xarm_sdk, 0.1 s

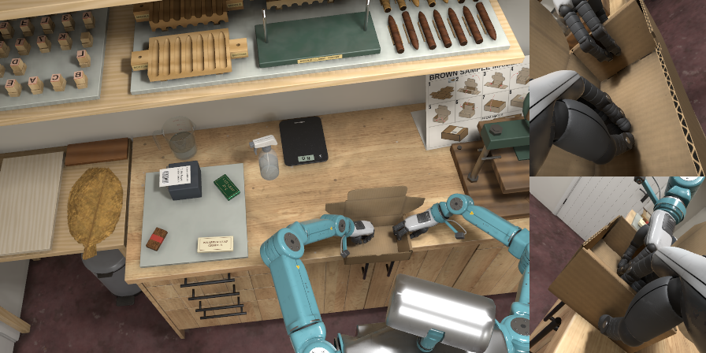R 495 -122 40, 0 23 -97, 2 97 23, 23, tips 16 32 123, 21 70 125, 4 71 125. L 507 26 16, 1 -3 -100, -33 94 -3, 3, tips 16 -39 123, 21 -57 124, 5 -58 125. Base. Camera -240 290 1676, 54 2 -84, -8 -99 -8
right.set_servo_cartesian([495.3, -121.8, 39.6, 166.6, -0.1, 178.8])
right.set_gripper_position(207)
right.move_thumb(16.0, 32.1, 122.9)
right.move_index(21.4, 70.3, 125.3)
right.move_middle(4.1, 70.5, 125.0)
left.set_servo_cartesian([507.3, 25.6, 16.4, -178.0, 0.1, -160.7])
left.set_gripper_position(28)
left.move_thumb(16.5, -39.3, 122.6)
left.move_index(20.8, -56.7, 124.3)
left.move_middle(4.5, -58.2, 124.5)
base.move(0.0, 0.0, 0.0)

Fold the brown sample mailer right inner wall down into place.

right.set_servo_cartesian([496.9, -124.2, 39.5, 166.0, -0.2, 178.8])
right.set_gripper_position(31)
right.move_thumb(16.0, 38.5, 120.9)
right.move_index(20.3, 61.8, 123.3)
right.move_middle(4.1, 65.2, 124.1)
left.set_servo_cartesian([505.5, 25.7, 4.5, -178.1, 0.0, -161.0])
left.set_gripper_position(43)
left.move_thumb(15.4, -38.2, 122.6)
left.move_index(20.8, -56.8, 124.3)
left.move_middle(4.6, -58.2, 124.5)
